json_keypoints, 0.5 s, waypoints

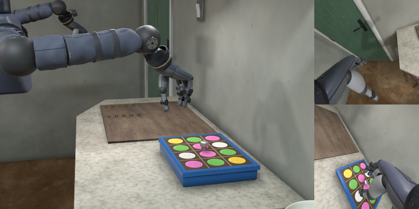R 524 -483 177, 5 -2 -100, 91 41 4, 50, tips 15 14 124, 24 80 125, 6 79 125, -10 41 66, -22 39 59. L 380 479 265, 0 0 -100, -88 -48 0, 96, tips 15 12 123, 21 -106 124, 4 -106 125, -13 -107 122, -28 -104 102. Base. Camera 148 -1454 436, 31 92 -24, 95 -32 0
{"right": {"points": [518.2, -480.9, 297.3, 492.2, -497.4, 176.2, 556.0, -468.5, 178.8], "thumb": [15.2, 14.2, 124.2], "index": [24.3, 79.8, 125.1], "middle": [6.3, 79.0, 124.8], "ring": [-9.8, 40.6, 66.2], "little": [-21.7, 39.3, 59.2]}, "left": {"points": [380.4, 479.9, 385.3, 329.3, 451.7, 265.5, 431.1, 507.2, 265.1], "thumb": [15.1, 12.0, 123.1], "index": [21.1, -105.7, 124.2], "middle": [4.0, -106.2, 125.3], "ring": [-12.5, -106.9, 121.5], "little": [-28.1, -104.4, 102.2]}, "base": [0.0, 0.0, 0.000]}

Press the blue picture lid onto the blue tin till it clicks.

{"done": true}
